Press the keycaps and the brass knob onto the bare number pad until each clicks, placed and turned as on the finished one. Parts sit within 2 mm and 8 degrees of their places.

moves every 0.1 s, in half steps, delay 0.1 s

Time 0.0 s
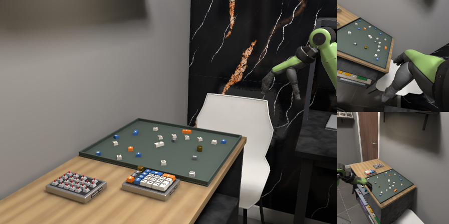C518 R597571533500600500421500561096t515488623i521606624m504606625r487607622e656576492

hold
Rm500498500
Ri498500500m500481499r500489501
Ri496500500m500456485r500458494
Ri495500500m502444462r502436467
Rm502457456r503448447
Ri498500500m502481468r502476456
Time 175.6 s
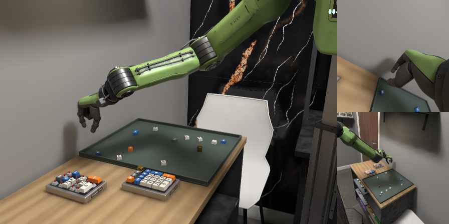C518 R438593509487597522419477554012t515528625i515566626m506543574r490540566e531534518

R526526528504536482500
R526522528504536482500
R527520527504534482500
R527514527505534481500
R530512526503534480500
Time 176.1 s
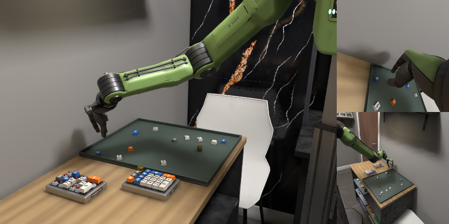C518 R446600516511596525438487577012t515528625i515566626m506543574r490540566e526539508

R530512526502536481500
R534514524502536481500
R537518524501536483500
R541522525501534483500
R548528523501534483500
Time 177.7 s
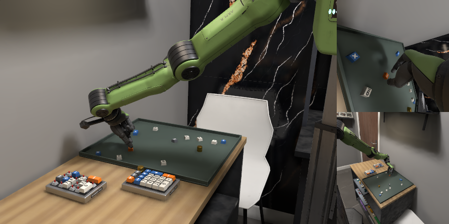C518 R468613526549587507489498599012t515528625i515566626m506543574r490540566e513536491

R499514502498500503500
R500514500499498504500
R501512498499498504500
R501510498498498503500
hold
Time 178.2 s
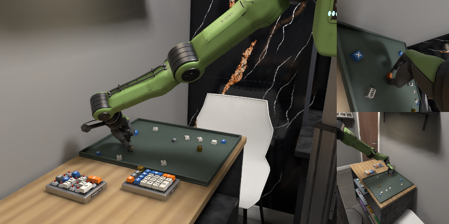C518 R468617526546588506489499599012t515528625i515566626m506543574r490540566e513537491

R500500500
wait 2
Rt500507500i500494500
hold
Rt501507500i501493500
Rt501507500i501493500
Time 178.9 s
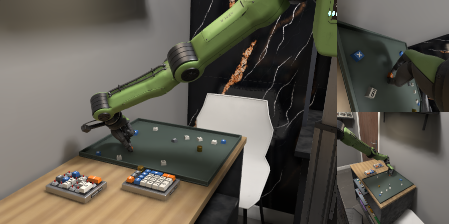C518 R468617526546589506488499599006t515532625i515562626m506543574r490540566e513537490

Rt501505499i501495499
Rt501507497i501493497m500500497r500500498
Rr500500497
Rm500500497
Rm500500497r500500497
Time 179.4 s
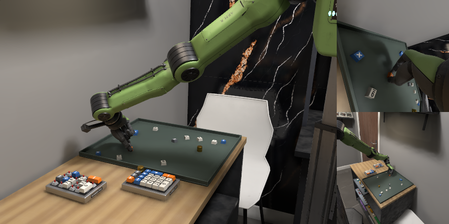C518 R468617526546589506488499599003t515534625i516560626m506544572r490540564e513537490

hold
Rm500500497r500500497
hold
Rm500500497r500501498
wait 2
R502492501500502500500
R500484500501502498500
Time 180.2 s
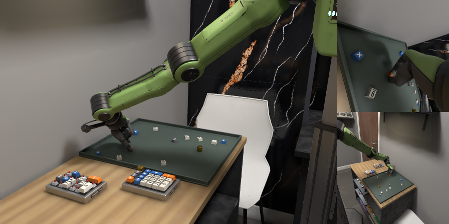C518 R468617526546588506488499599003t515534624i516560625m507544566r490541559e513537490

R500478500502500497500
R498478499505498497500
R481470495503492502500
R465466490503482510500
R454458484502474514500
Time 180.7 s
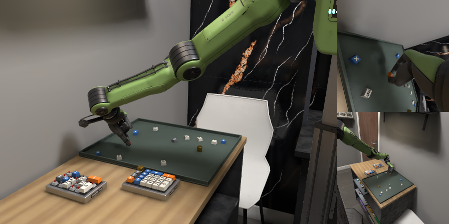C518 R465610525545589510485497599003t515534624i516560625m507544566r490541559e514536492

R453454479503470515500
R454456474501468518500
R458462469501468518500
R459464468500468520500
R462466468500468520500
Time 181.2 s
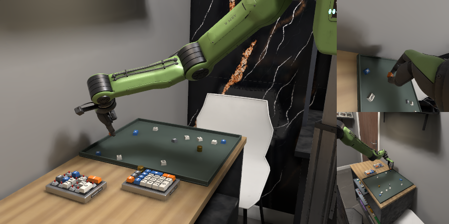C518 R452599519526594522459491591003t515534624i516560625m507544566r490541559e521538501

R465468467498468519500
R465468467498468519500
R465466467497468520500
R466464466497468520500
R469462465498468519500
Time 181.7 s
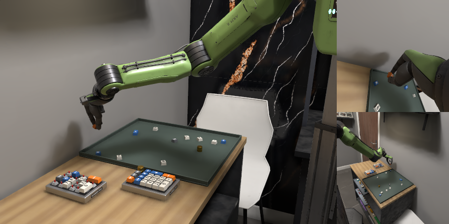C518 R442590511502597524436482575003t515534624i516560625m507544566r490541559e525537509

R472460465498468519500
R472456465500468520500
R473454463500468520500
R474452465498468519500
R476452463499468517500
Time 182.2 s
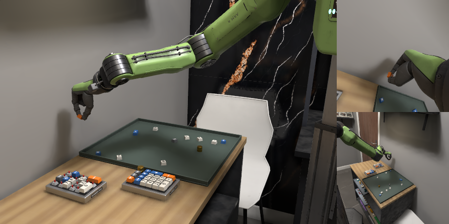C518 R433579502478595520421470554003t515534624i516560625m507544566r490541559e527532517

R475452460499468517500
R477450459499466517500
R477450459499466517500
R477450459498466516500
R477448459498466516500
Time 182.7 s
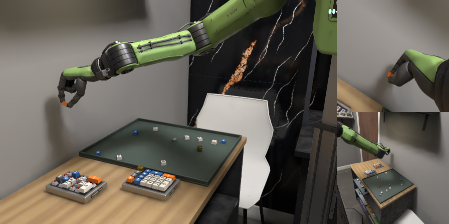C518 R426565491459591510414458528003t515534624i516560625m507544566r490541559e527524524

R477444459498466516500
R477442459498466516500
R478440457498466516500
R478438457499466514500
R481438460499466514500
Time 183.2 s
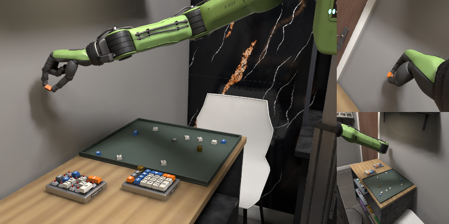C518 R419550479446584494416446502003t515534624i516560625m507544566r490541559e523512528

R486446466499472512500
R493460474499480507500
R497480485499490504500
hold
hold
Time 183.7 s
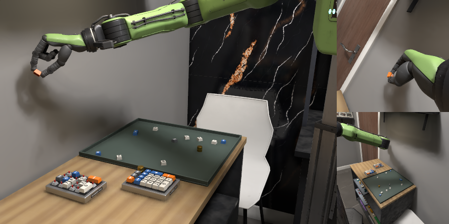C518 R417539472442579483421440487003t515534624i516560625m507544566r490541559e521503530

hold
hold
R500508500e499506502
R500518500e499516502
R500528500e500526500
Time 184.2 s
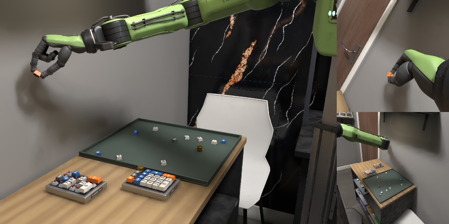C518 R417541472442579483421439487003t515534624i516560625m507544566r490541559e521504530

R500536500e500536500
R500546500e501548498
R500554500e502558497
R500554500e502558497
R500550500e501552498
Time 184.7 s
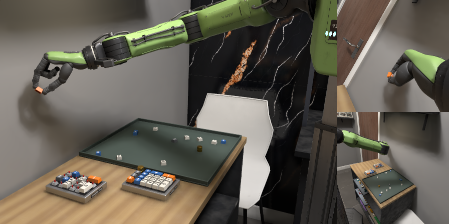C518 R417553472442579483421440487003t515534624i516560625m507544566r490541559e521516529

R500546500e501548498
R501542498e500542500
R501540498e500540500
R500542500e500542500
R500546500e500546500
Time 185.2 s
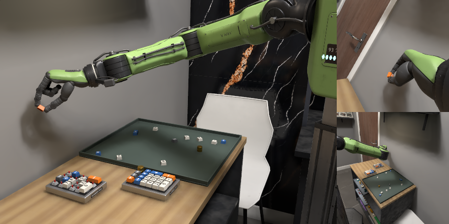C518 R417565472442579483421440487003t515534624i516560625m507544566r490541559e521528529

R500546500e500546500
R500544500e500544500
R500544500e500544500
R501544498e500544500
R501544498e500542500
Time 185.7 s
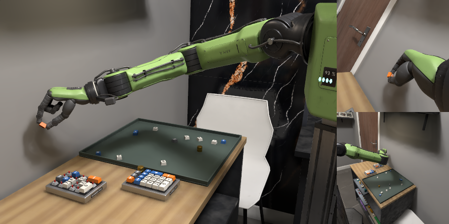C518 R417577472442579483421440487003t515534624i516560625m507544566r490541559e521541529

R500544500e500544500
R500546500e500546500
R500546500e500546500
R500546500e500544500
R500544500e500544500
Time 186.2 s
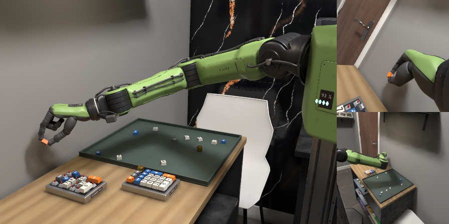C518 R417589472442579483421440487003t515534624i516560625m507544566r490541559e521553529

R501544498e500544500
R501540498e499538502
R500532500e496524505
R500520500e498514503
R501510498
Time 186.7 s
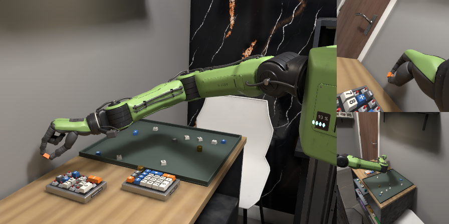C518 R417599472442579483421439487003t515534624i516560625m507544566r490541559e521563530

hold
hold
R500502500
hold
hold
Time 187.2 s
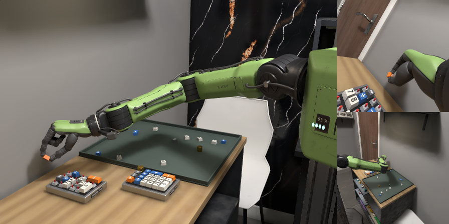C518 R417600472442579483421439487003t515534624i516560625m507544566r490541559e521565530

R504500501506494499500
R508500499513486500500
R512500497520480498500
R514502496524478496500
R515502491527476495500
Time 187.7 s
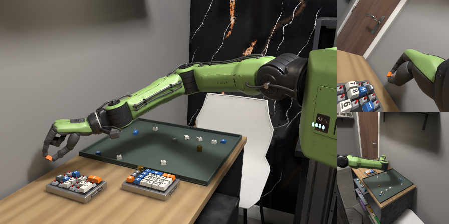C518 R419600472444582485423442473003t515534624i516560625m507544566r490541559e520558531

R511502489527474495500
R509500489525474494500
R507500488526476493500
R507502485526476493500
R506504482526476493500
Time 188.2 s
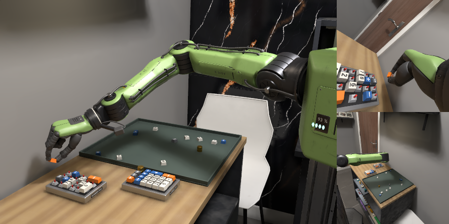C518 R421601469451587494430456443003t515534624i516560625m507544566r490541559e514539528

R505506484526476493500
R504510482528476494500
R505512481528476494500
R505514481527476491500
R505514481527478491500
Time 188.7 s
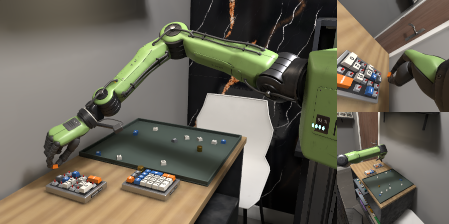C518 R423604465456590505444477421003t515534624i516560625m507544566r490541559e507525517

R504516478526478493500
R502514481521482493500
R501510486517486495500
R501510493510494497500
R502512497507500498500
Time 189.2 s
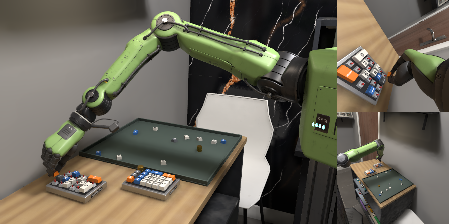C518 R424607461460590516457497410003t515534624i516560625m507544566r490541559e501517504

R501508498
hold
R500500500
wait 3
R501500498500500503500
R500502497
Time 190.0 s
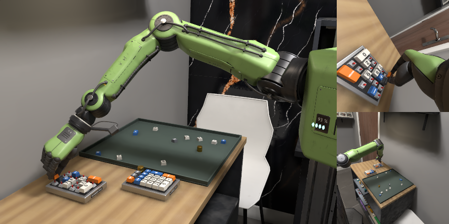C518 R424609461460590518456499410003t515534624i516560625m507544566r490541559e500517501

R500504497502500501500
hold
hold
hold
hold
hold
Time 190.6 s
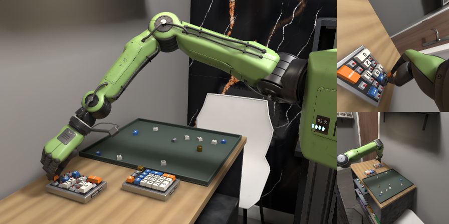C518 R424609460459589519456499410003t515534624i516560625m507544566r490541559e499517501

R502502501
hold
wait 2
Rt500503499i501497499
Rt500499500i500499500
Rt500499500i500502500
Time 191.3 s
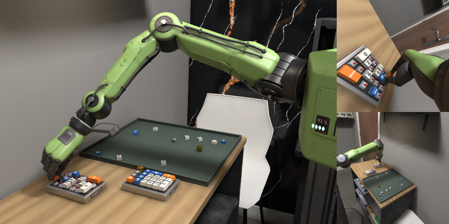C518 R424610460459589519456499410003t515534624i516560625m507544566r490541559e500517501

Rt500498500i499503500
Rt500497500i499504500
hold
Rm500500502r500499503
Rm500498504r500499505
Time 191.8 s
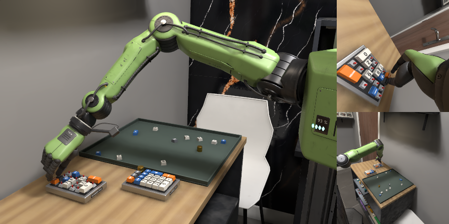C518 R424610460459589519456499410009t515530624i515564626m507544566r490541559e500517501

Rm500498504r500499505
Rm500499504r500500504
R500498500
R500494500
R500494500499500502500m500501502
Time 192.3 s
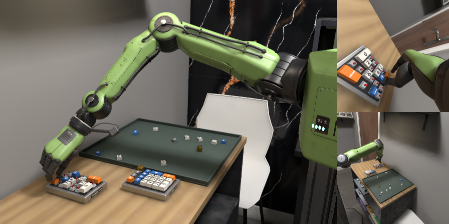C518 R424610460459589519456499410009t515530624i515565626m507542571r490540565e500517501

R503496500
hold
Rm499501502
hold
R498498503501496493500
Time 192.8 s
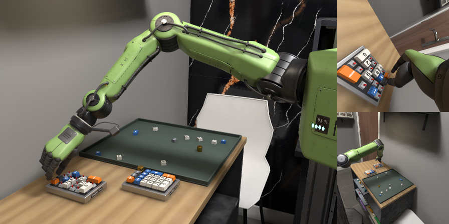C518 R424609460459589518456498410010t515529624i515565626m507543573r490540566e500517502

R497496510500490480500
R497496513501488476500
R500496513504486478500
R503496512508484483500
R503498512510484487500
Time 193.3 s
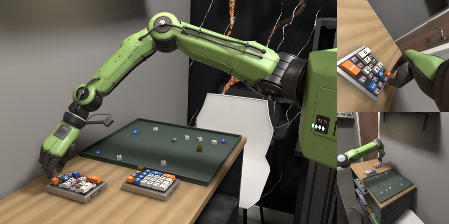C518 R424608463471594516464505407010t515529624i515565626m506543574r490540566e499517498

R501500508507488491500
R499502504504494495500
R499500502
hold
hold
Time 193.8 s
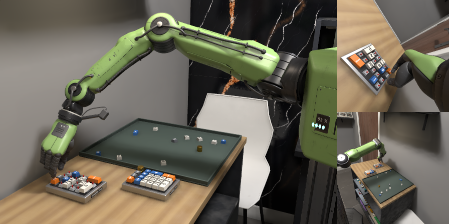C518 R425608465476595518473512404010t515529624i515565626m506543574r490540566e497517495

R500502500
R501510498e502512501
R501518498e500518500
R498514499e500516500
hold
hold
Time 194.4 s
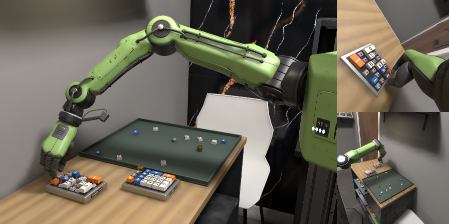C518 R424609464475595518473511404009t515529624i515563625m506543574r490540566e497520495

Ri500503501
hold
Ri499504501
R500506503
R500496503i499505501e500488500
R502480501e500472500
R503462500i500502500e500458500
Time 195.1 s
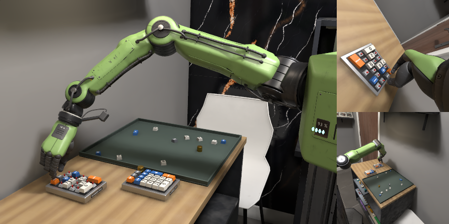C518 R424609465476595518473511404010t515529624i515565626m506544574r490540566e497519495

R503448500i500499500e502454501
R502442501e502452501
R500446500i500499500e502452501
R501450498502500501500e502454501
R503450500e502454501
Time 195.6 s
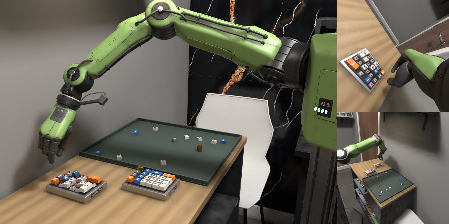C518 R424597465476595517474511404010t515529624i515565626m506544575r490540566e497507496

R503450500e500454500
R503454500e500456500
R503456500e500456500
R503454500e500456500
R502456501e500456500
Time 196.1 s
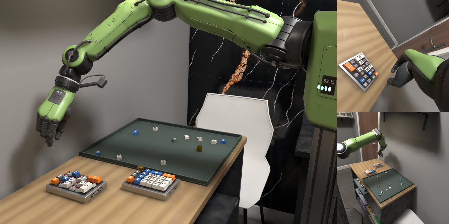C518 R424584465475595517474511404010t515529624i515565626m506544575r490540566e497494496

R502468501e498462499
R503484500e498478499
hold
hold
hold
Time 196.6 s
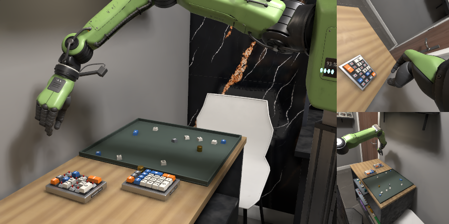C518 R425577465475595518474512404010t515529624i515565626m506544575r490540566e497487495

hold
R500498500
R501500506496508499500t501498500i500501500
R503502515490516497500
R506506522482524496500t500498500
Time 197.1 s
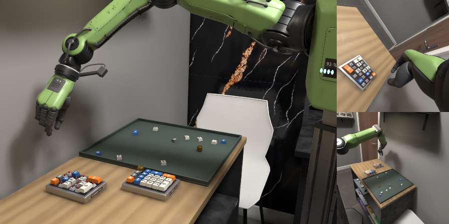C518 R425578465477596517470510405011t515529624i515565626m506544575r490540566e497487496

R509510525480530497500
R510514526478532496500
R509514525478532496500
R507514526478532496500
R506514525478532496500
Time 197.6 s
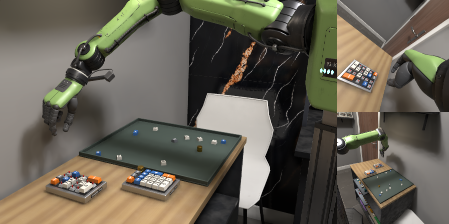C518 R427581472483599504445494416013t515527624i515566626m506544575r490540566e501492508

R506516525478532496500
R504516524478532496500
R506516522477532494500
R504516524475532496500
R504518524477532497500
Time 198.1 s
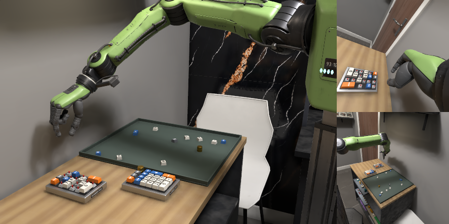C518 R428585477487598487423482439013t515527624i515566626m506544575r490540566e507499519

R503520522478530496500
R504520521478530496500
R505522519478532496500
R506524518475532496500
R506524515475532496500
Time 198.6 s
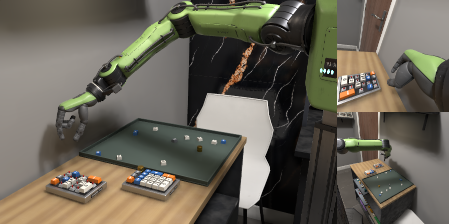C518 R429591483485594471408475468013t515527624i515566626m506544575r490540566e513510527

R507526513478532496500
R510528510478530496500
R511530509477530494500
R511530506477530494500
R510526503481526495500
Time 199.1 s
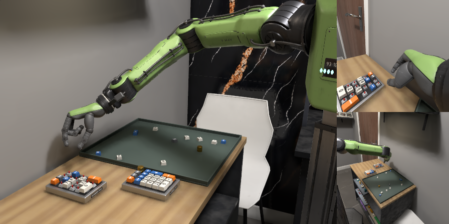C518 R431598485478587456403477501013t515527624i515566626m506544575r490540566e521522533

R507518501487518497500
R504510498493508499500
hold
R500500500500500500500
hold
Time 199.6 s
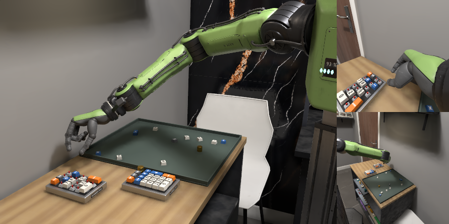C518 R432601485475583451403479514013t515527624i515566626m506544575r490540566e525530534

R500498500
R501492498e500492500
R501482498e500482500
R500470500e500470500
R500458500e496456499
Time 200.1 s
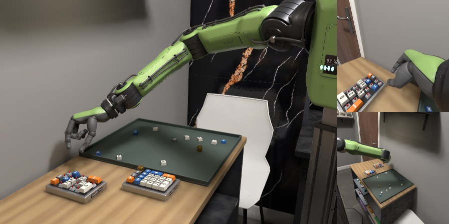C518 R432599485475584451403479514013t515527624i515566626m506544575r490540566e524528534

R501446498e494442498
R503444500e494440498
R503448500e496446499
R503450502e498450499
R503452502e500454500
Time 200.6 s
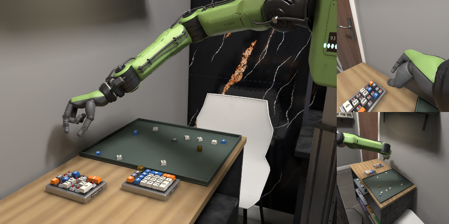C518 R432585485475584451403480514013t515527624i515566626m506544575r490540566e523514534

R503452502e498454499
R504452501e500456500
R504452501e500454500
R504452501e500454500
R504450501e498452499
